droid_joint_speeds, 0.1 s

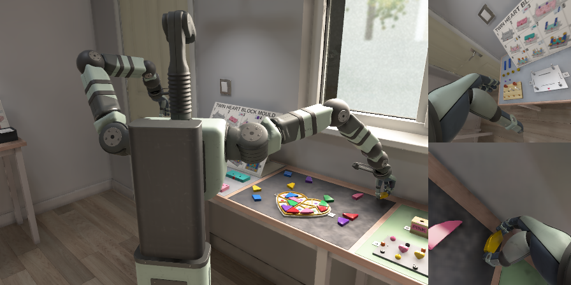R joints 127 57 -31 67 -9 -7 -14, 399 -718 35, 0 0 -100, 70 -71 0, 50, tips 13 10 104, 20 74 106, 5 71 105, -9 34 53. L joints 155 31 39 108 50 -13 -20, 524 201 308, 0 0 -100, -100 0 0, 81, tips 13 10 103, 18 -89 104, 3 -89 105, -11 -90 102. Torso joints 690. Base. Camera -914 -262 661, 94 16 -31, 16 -99 -2

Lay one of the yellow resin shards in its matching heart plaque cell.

[0.59, -0.56, -0.18, 1.11, 0.69, 0.58, 0.63, 0.57, 0.000, 0.000, 0.000, 0.000, 0.000, 0.000, 0.000, 0.000, 0.000, 0.000, 0.000, -0.015, 0.00, 0.00, 0.00, 0.00, 0.00, 0.00, 0.00, 0.00, 0.000, 0.000, 0.000, 0.000, 0.000, 0.000, 0.000, 0.000, 0.000, 0.000, 0.000, 0.000, 0.000, 0.000, 0.000, 0.00]
